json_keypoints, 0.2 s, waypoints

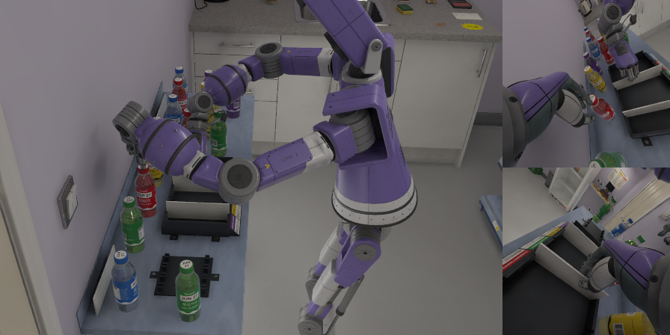R 463 60 70, 9 10 -99, -25 97 7, 8, tips 15 35 125, 24 59 126, 6 58 126, -10 43 56. L 551 249 228, 0 -1 -100, -45 89 -1, 18, tips 15 -31 124, 24 -63 126, 6 -63 125, -10 -40 66. Base. Camera 0 1376 1082, 18 -80 -58, -97 -23 3
{"right": {"points": [452.0, 48.2, 188.8, 466.9, 46.4, 68.9, 459.9, 73.9, 71.0], "thumb": [15.3, 34.6, 124.6], "index": [24.0, 58.5, 125.5], "middle": [6.1, 57.6, 125.6], "ring": [-10.4, 42.5, 56.5]}, "left": {"points": [550.1, 249.8, 348.0, 542.2, 265.6, 227.8, 559.1, 231.8, 228.2], "thumb": [15.2, -30.6, 124.5], "index": [23.7, -63.4, 125.7], "middle": [5.8, -63.3, 125.1], "ring": [-9.8, -40.1, 65.9]}, "base": [0.0, 0.0, 0.000]}

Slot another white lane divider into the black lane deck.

{"right": {"points": [449.4, 34.5, 221.0, 463.3, 25.3, 100.7, 458.9, 62.4, 103.1], "thumb": [15.3, 30.9, 124.6], "index": [24.0, 63.2, 125.6], "middle": [6.1, 63.1, 125.6], "ring": [-9.4, 39.5, 63.5]}, "left": {"points": [546.3, 253.8, 348.0, 540.2, 267.1, 227.7, 555.6, 238.4, 228.2], "thumb": [15.2, -34.6, 123.5], "index": [23.7, -60.4, 124.7], "middle": [5.8, -62.3, 125.1], "ring": [-9.8, -40.3, 65.3]}, "base": [-0.1, 0.0, 0.000]}
